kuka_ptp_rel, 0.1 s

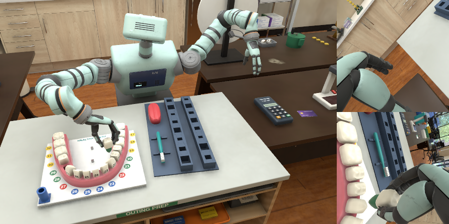R joints 112 71 -66 67 -80 98 65, 661 -234 144, 34 9 -94, -24 97 0, 24, tips 12 20 104, 19 57 105, 3 57 105. L joints 79 145 -38 116 150 -75 32, 417 414 221, 0 0 -100, -100 0 0, 81, tips 13 10 103, 18 -89 104, 3 -90 105. Torso joints 77. Base. Camera 1342 -210 733, -79 21 -58, 26 97 0

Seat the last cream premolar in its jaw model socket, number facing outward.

R: PTP_REL {A1 0.20, A2 1.45, A3 -1.31, A4 -3.16, A5 -0.60, A6 4.79, A7 -7.17}
R: GRIP(8.9)
R: SET_thumb({thumb_x 1.4, thumb_y 0.4, thumb_z 0.7})
